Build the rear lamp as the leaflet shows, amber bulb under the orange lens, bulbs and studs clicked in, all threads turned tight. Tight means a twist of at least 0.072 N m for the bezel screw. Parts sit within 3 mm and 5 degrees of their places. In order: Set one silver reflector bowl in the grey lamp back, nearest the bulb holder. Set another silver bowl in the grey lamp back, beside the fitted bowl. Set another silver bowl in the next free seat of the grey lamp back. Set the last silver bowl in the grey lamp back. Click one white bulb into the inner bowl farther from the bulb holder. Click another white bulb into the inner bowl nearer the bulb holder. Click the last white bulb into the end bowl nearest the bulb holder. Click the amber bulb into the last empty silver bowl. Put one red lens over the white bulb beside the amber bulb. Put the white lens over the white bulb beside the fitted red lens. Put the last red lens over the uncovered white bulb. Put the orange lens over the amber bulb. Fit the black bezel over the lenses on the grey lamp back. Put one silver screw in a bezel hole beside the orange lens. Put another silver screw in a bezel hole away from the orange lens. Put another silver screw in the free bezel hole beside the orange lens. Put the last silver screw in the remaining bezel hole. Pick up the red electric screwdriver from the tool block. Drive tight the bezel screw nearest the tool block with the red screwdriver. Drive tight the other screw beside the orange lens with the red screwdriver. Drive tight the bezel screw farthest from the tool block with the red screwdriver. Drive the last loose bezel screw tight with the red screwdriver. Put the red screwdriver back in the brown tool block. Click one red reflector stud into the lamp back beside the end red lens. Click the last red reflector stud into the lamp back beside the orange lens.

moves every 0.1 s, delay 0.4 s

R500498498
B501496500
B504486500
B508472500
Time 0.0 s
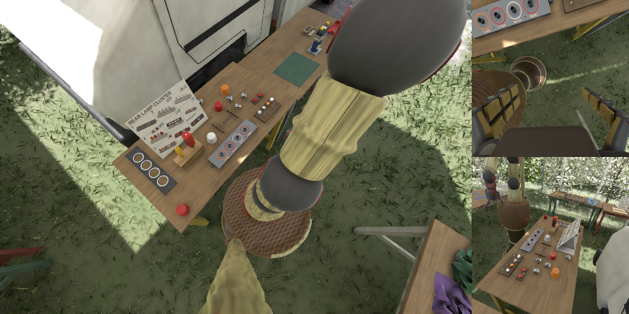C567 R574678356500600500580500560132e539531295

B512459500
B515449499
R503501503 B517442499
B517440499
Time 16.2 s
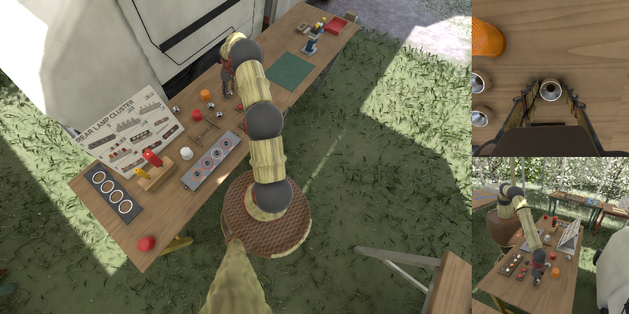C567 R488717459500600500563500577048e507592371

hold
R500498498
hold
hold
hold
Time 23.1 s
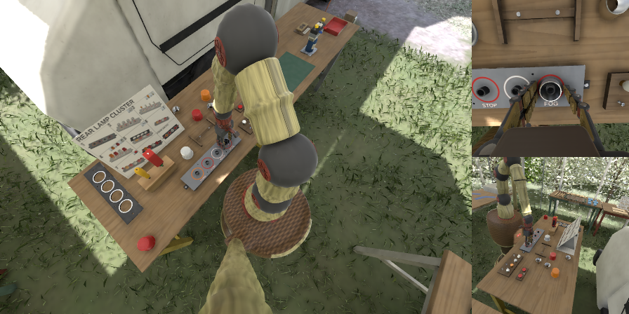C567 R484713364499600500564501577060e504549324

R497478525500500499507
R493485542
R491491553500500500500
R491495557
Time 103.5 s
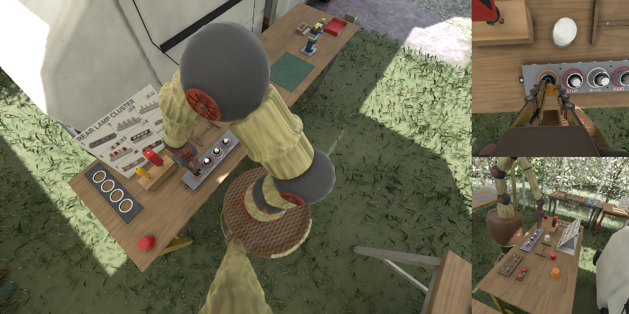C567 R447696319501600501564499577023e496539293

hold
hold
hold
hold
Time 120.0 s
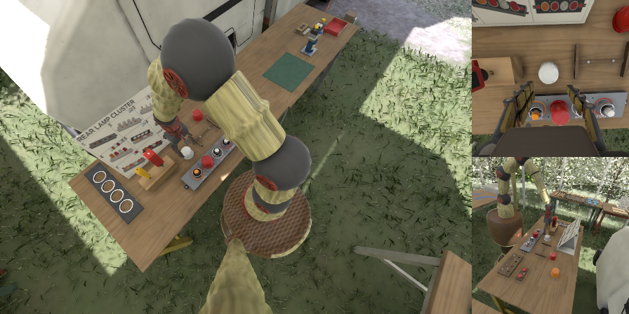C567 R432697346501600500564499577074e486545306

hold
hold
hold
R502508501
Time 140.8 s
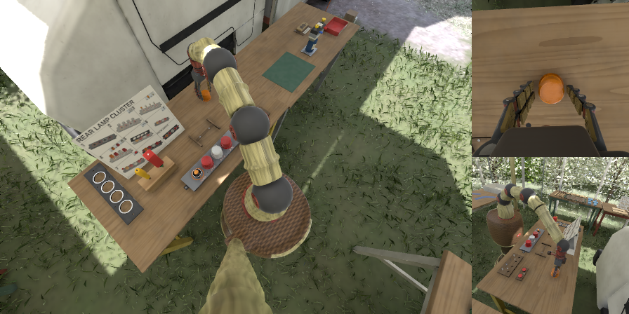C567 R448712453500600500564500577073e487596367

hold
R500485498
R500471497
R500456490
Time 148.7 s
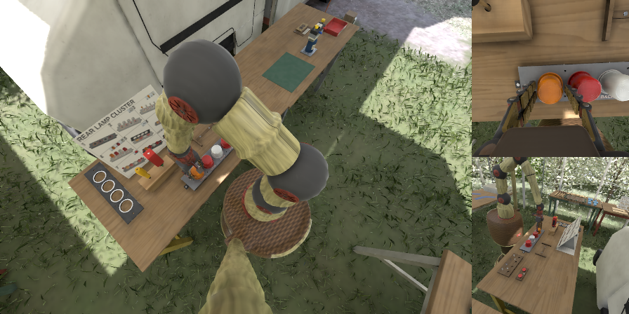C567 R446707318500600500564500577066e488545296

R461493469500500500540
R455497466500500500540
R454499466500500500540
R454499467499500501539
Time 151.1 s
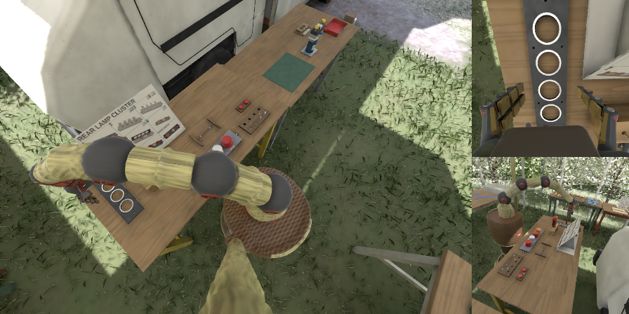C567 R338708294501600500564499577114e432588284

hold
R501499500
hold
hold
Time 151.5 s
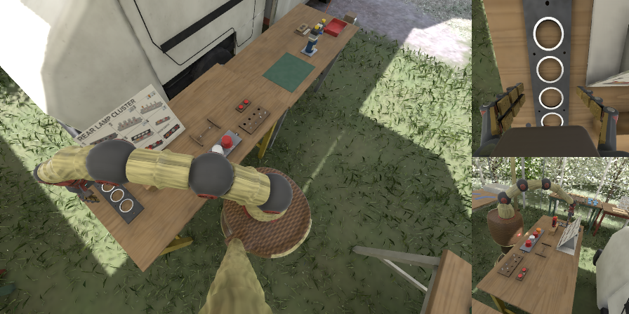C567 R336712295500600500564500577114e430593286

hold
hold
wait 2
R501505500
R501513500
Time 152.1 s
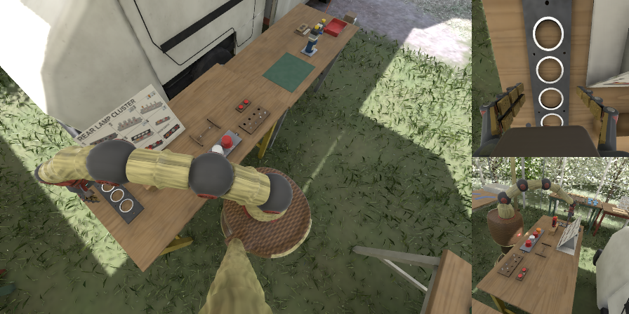C567 R336712295500600500564500577114e430593286

R502516500500501500500
R502512500
R502508500
R502506500
R501502500
hold
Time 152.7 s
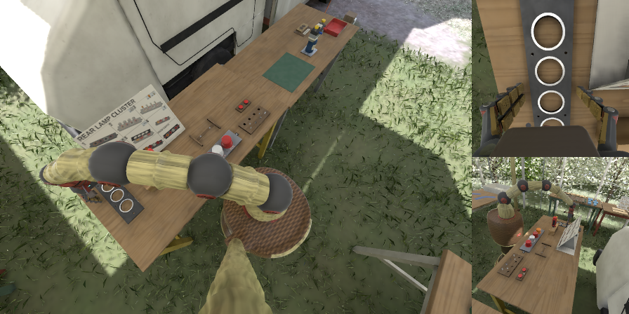C567 R336717295500600500565500576114e429596286

hold
R502498499500500500479
hold
hold
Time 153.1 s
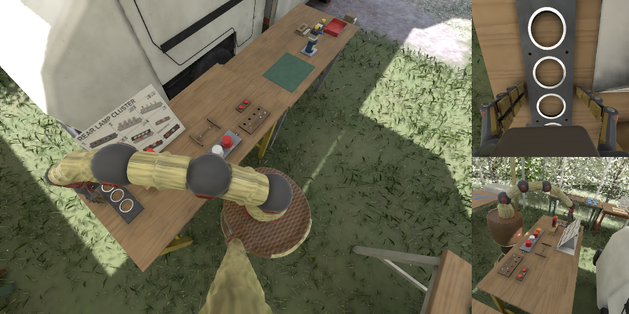C567 R336721295500600500565500576114e428599286

hold
hold
hold
hold
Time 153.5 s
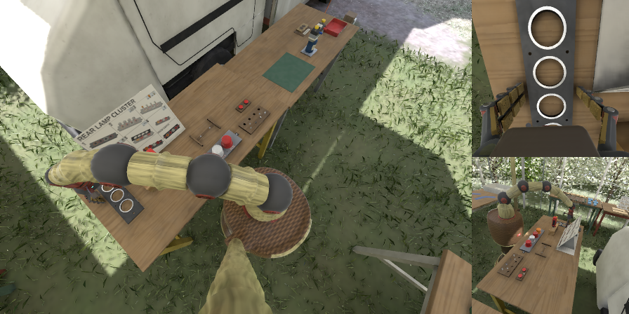C567 R336721295500600500565500576114e428599286

hold
R502498500500500501492
hold
hold
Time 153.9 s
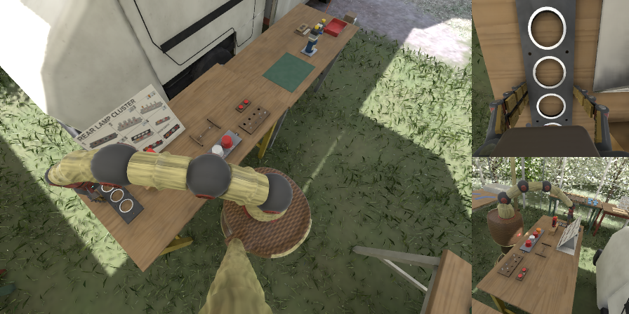C567 R336721295500600500565500576100e428599286

hold
hold
R501498500
hold
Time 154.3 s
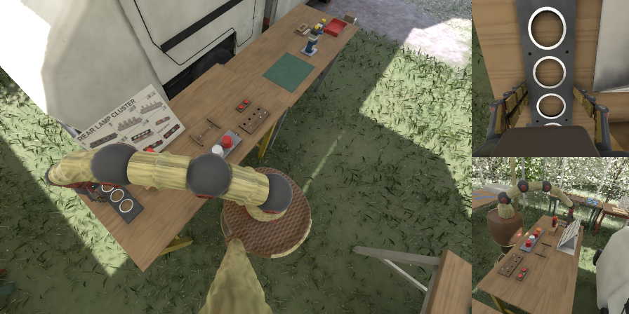C567 R336721295500600500565500576099e428598286

hold
R504488499
R508478496500499500500
R520469489500495500500
R534470481500491500500
R544472476500487500500
R547475475500485499500
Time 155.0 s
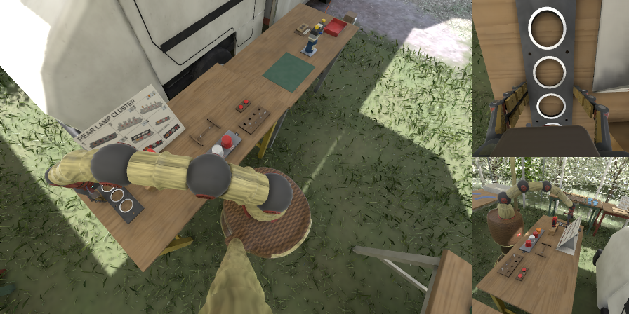C567 R337720295500600500565500576099e429597286

R549479476500485498500
R550481479500485498500
R553482483499484499500
R555484487499484499500
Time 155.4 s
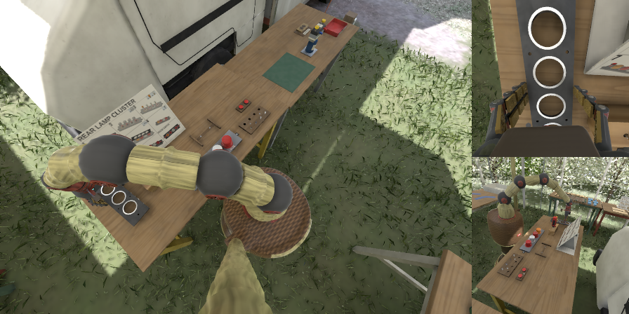C567 R348709288498600500555501583099e438580282

R557487492500485499500
R557491496500485499500
R557495502500484499500
R557497507500484498500
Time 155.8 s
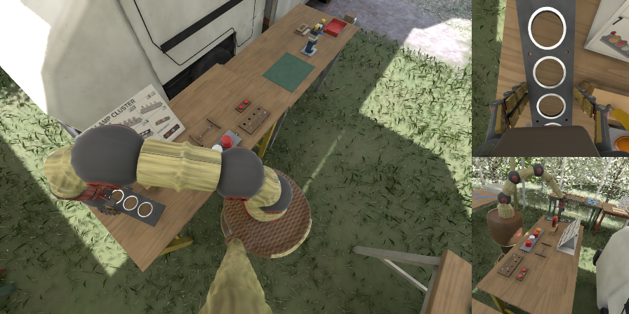C567 R368701280499600500535500594099e451564278

R556500513500484498500
R555502517500484499500
R554502522500484499500
R552501526500484499500
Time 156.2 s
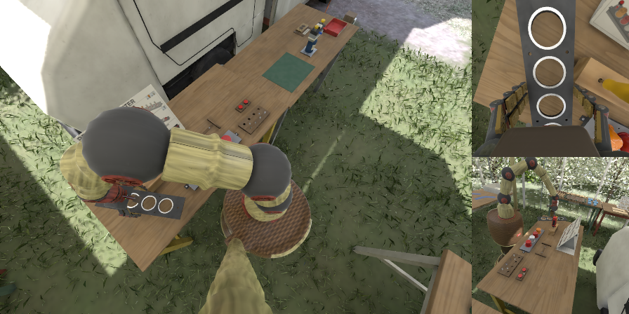C567 R391698278498600500513500599099e465552277

R549500530500484499500
R547499533501484499500
R544498536501484499500
R542497539501484499500
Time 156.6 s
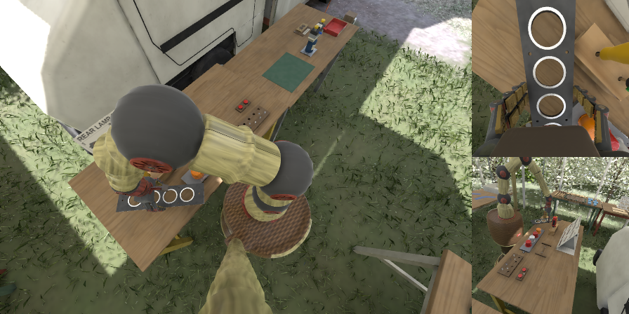C567 R413699285499600500489500599099e478546280

R540496542501484499500
R537495544501484499500
R535494545501484499500
R533494547501484499500
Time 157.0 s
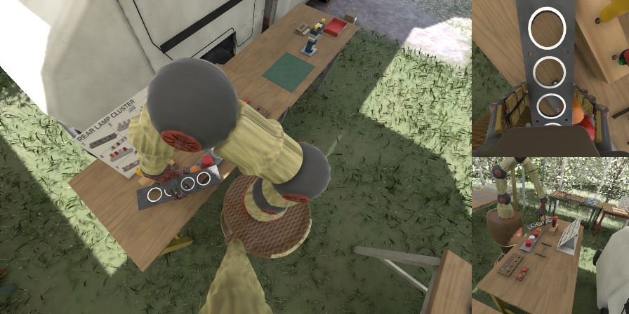C567 R432700298499600499465501594099e488542285

R532494548501484500500
R532495547501485500500
R530497543502487499500
R526501538502490499500
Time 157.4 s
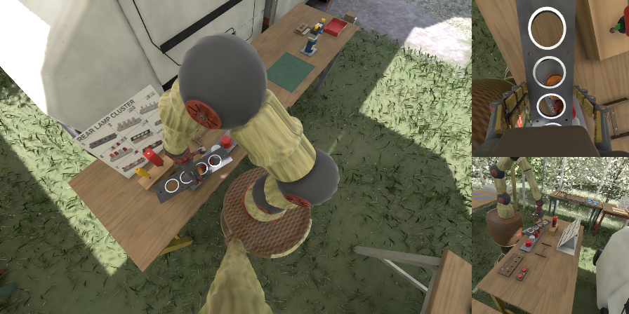C567 R448699316499600499443501582099e497540292

R517507525501494499500
R508510513
R503508505
R501505502
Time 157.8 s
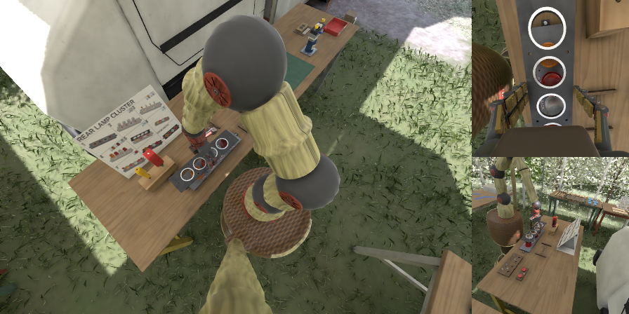C567 R461697334499600499427500568099e502539298

hold
R501499500
hold
hold
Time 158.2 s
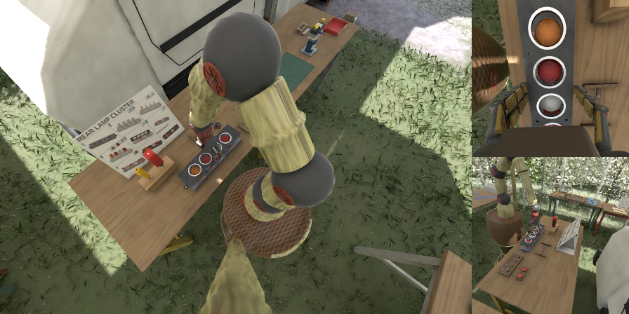C567 R465701341500600499423501564099e501542303

hold
hold
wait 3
R502504500501500500500
R502510500
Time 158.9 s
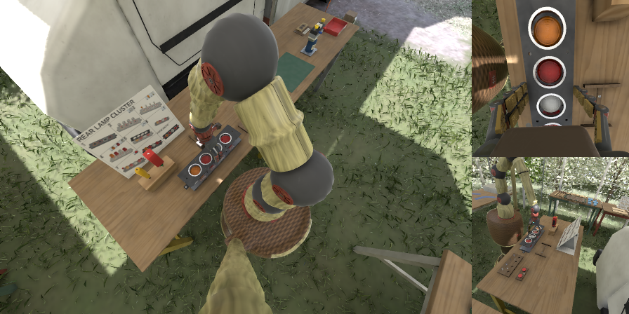C567 R465702341500600499423500564099e501542304

R502516499
R501517500
R502518500500501501500
R502517500
R502513499
R501507499
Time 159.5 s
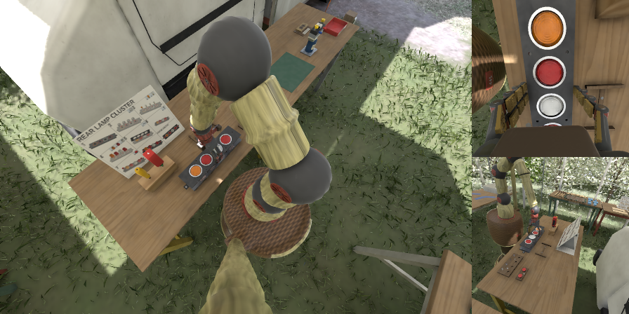C567 R465707342500600500423500564099e498544306

R501502499
hold
hold
hold
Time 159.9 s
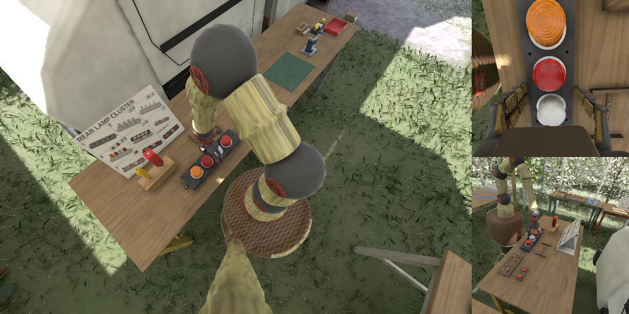C567 R465714341500600500424500565099e494549311

R501499500500500500510
hold
hold
hold
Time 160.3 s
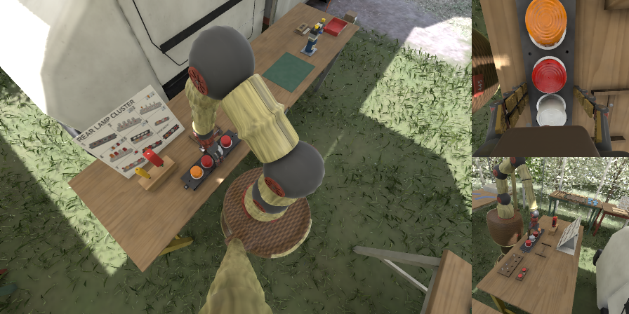C567 R465715341500600500424499565099e494550311

hold
hold
hold
hold
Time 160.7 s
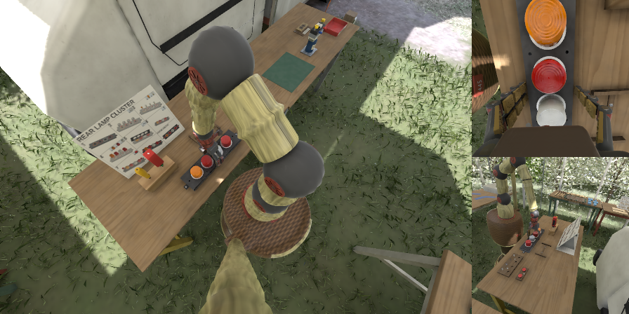C567 R465715341500600500424500565108e494550311

R502487500
R502475500
R503469501
R506471503
R515476512
R525481523500501500460
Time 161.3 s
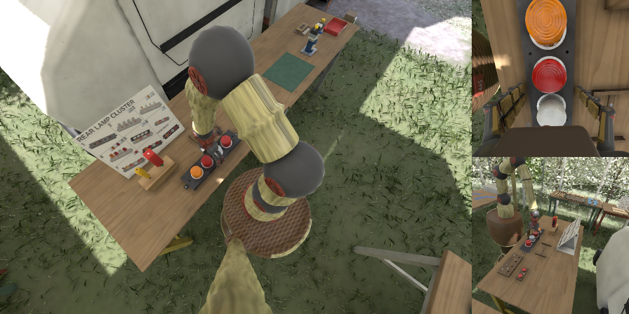C567 R465714341500600500424500565110e495549310

R534488531500503500460
R539493534500505499460
R541496536500505499500
R542498536500505499500
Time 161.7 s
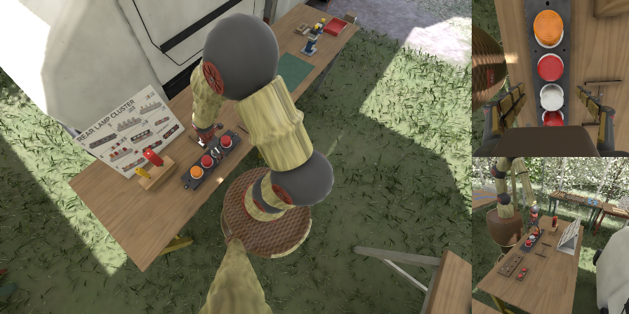C567 R468702344499600501424499565110e502542305

R542499536501506499460
R542499536501506499460
R541500536501506499460
R541501536500506498460
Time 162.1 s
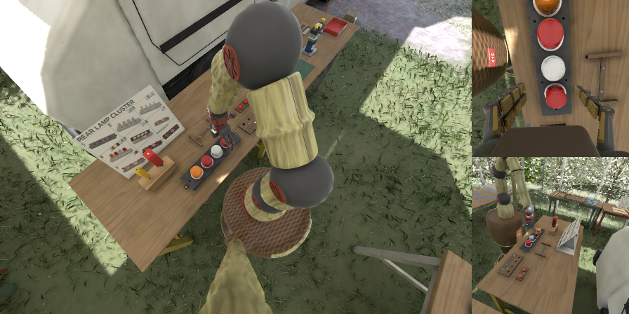C567 R482699357499600500427499569107e510541309

R541503536500505498460
R540506535501505499460
R535512529501503499462
R527516522
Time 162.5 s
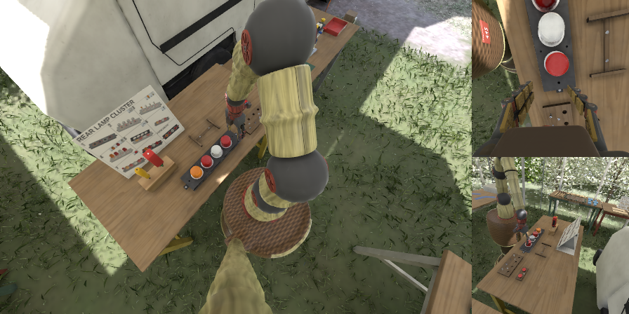C567 R499699372498600500433499574074e516543317

R515517513
R506515505
R501510500
R500505499
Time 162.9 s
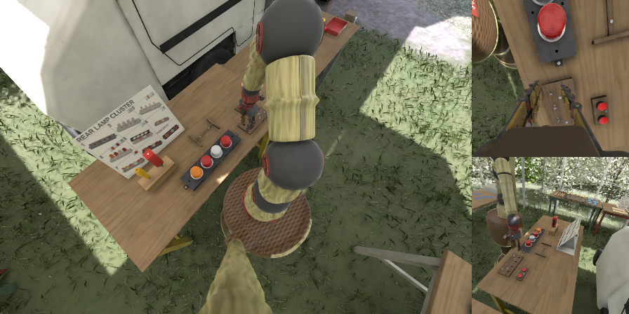C567 R515702386499600499438500579037e522547326

hold
hold
hold
hold
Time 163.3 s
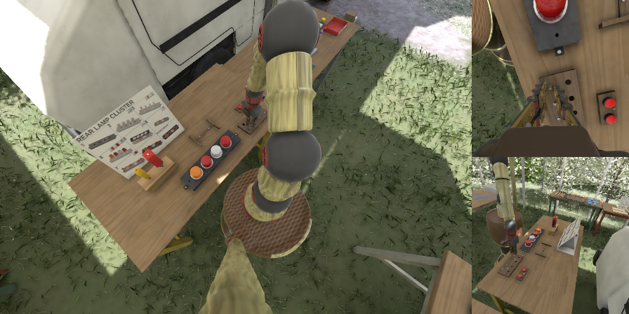C567 R519709390500600499438501578017e524552332

hold
R498499498
R498499497
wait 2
R500498499
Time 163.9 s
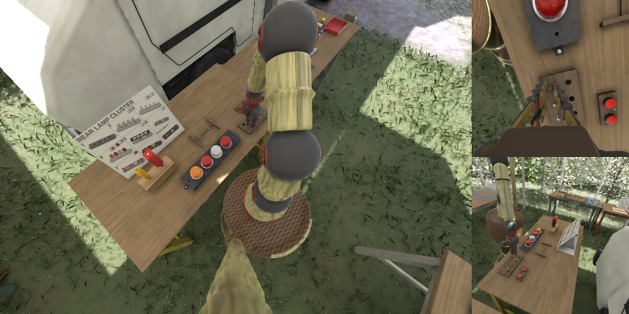C567 R519709390500600500438500578017e524552333

hold
hold
hold
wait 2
R500504498
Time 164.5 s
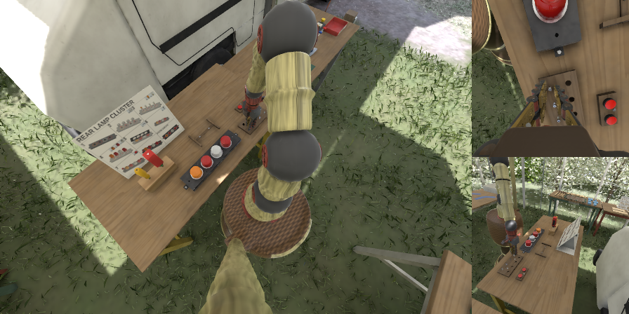C567 R519709390500600500438500578018e523552333

R500510498
R500512498
R500508499
R500503499
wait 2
R500498498500501500482
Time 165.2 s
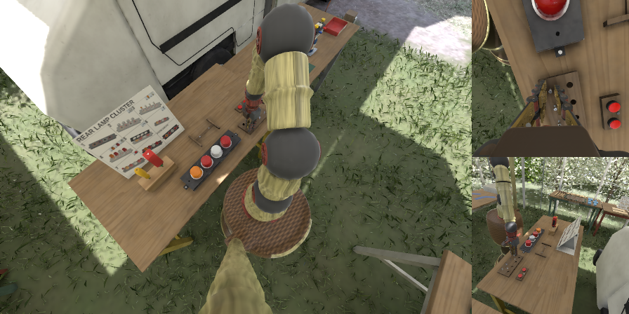C567 R519713389500600499438500578017e523554335

hold
hold
hold
hold
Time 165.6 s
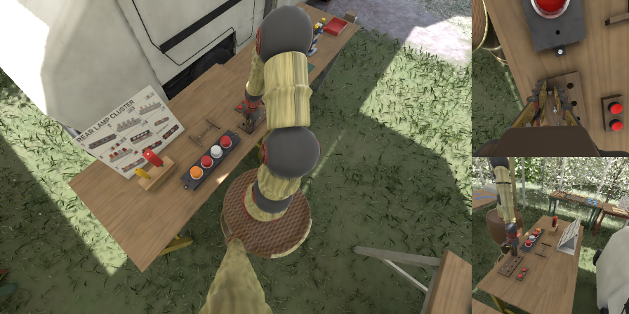C567 R519714389500600500438500579017e523555336

hold
hold
hold
hold
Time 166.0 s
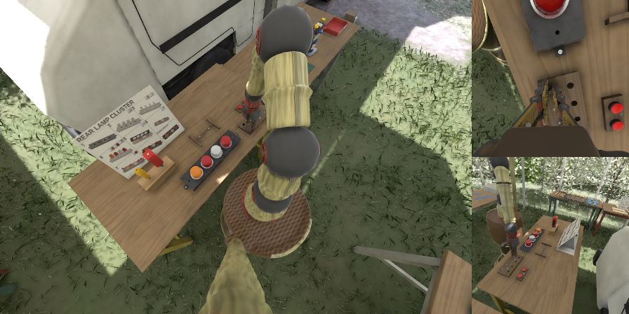C567 R519714389500600500439500579008e523555336

hold
R500490499
R499480497
R495470490
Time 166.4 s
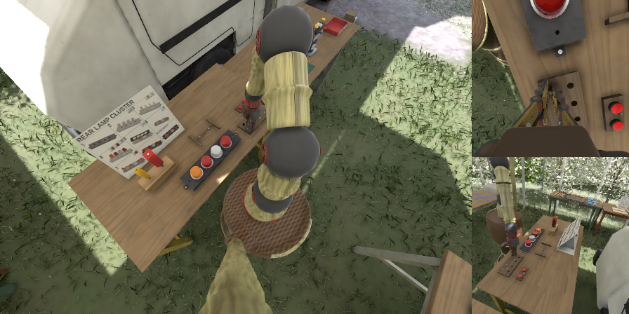C567 R519714389500600500439500579008e523555336

R489468479
R481473467
R475481458
R473489452
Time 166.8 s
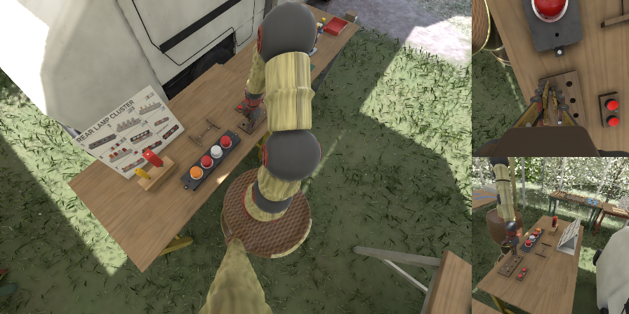C567 R519709389500600500439500579007e523553333

R472494451
R472497451
R472499451
R470499452
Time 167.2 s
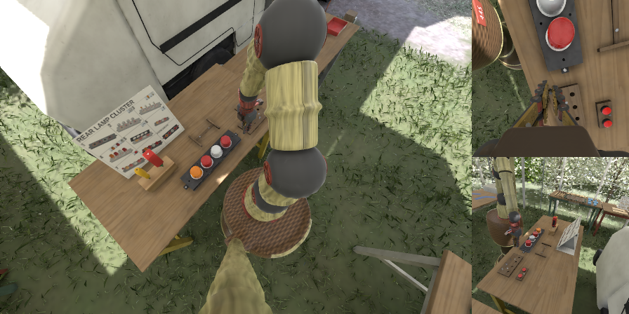C567 R510700375501600500439500579007e521544320

R469499453
R467499455
R466500455
R463500458
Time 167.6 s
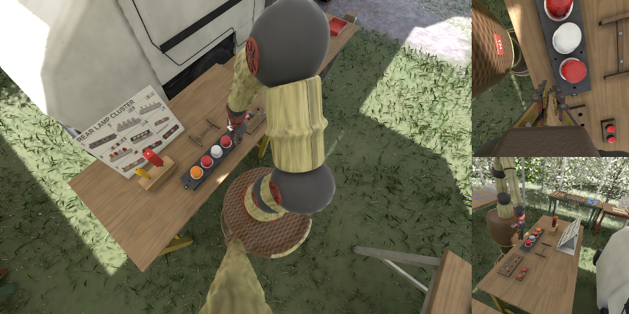C567 R498699355501600500439500579007e517539307

R460499461
R457499466
R455500471
R457504476
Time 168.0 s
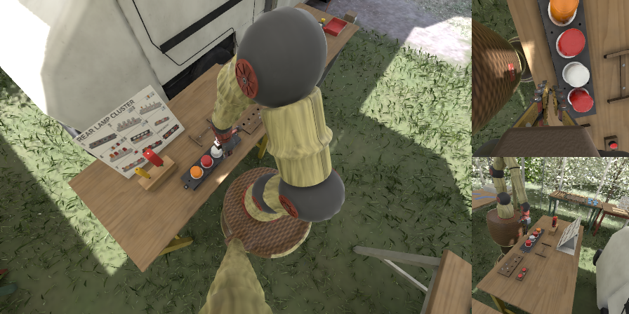C567 R484699337501600501439500579007e513537297

R463507481
R477511489
R490512495500500501500
R498510499
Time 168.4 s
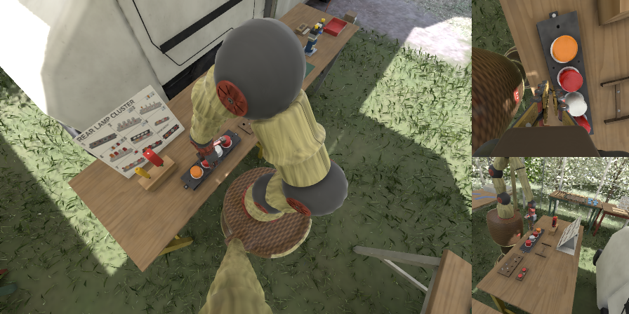C567 R466699324501600501439500579007e506538293

R501505500
R501502500
hold
hold
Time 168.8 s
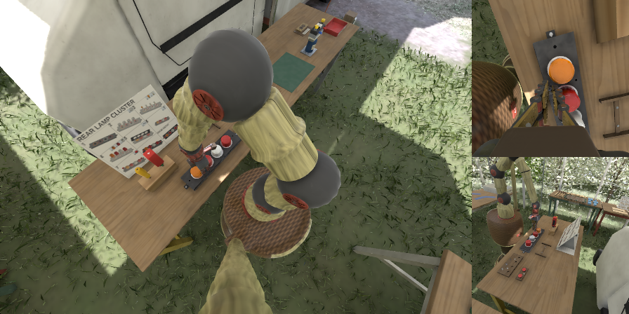C567 R458704319501600500439500579007e498541294

hold
hold
R502498500
R503498501
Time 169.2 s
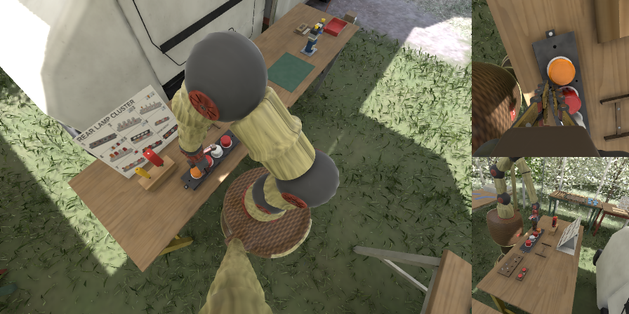C567 R458705319500600500439500579007e496542295

hold
hold
R502499500
hold
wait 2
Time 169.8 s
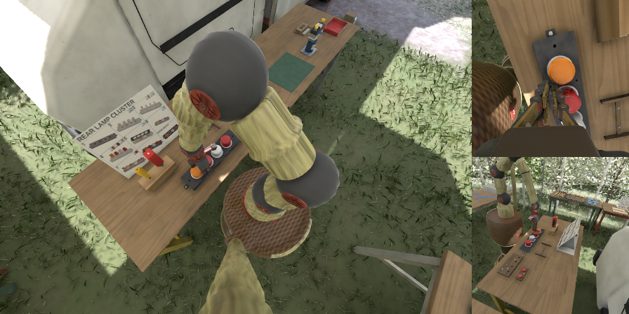C567 R458705320500600500439500579007e497542295

hold
hold
hold
R501504500
R500508499
R500509499
R500506500500499501500
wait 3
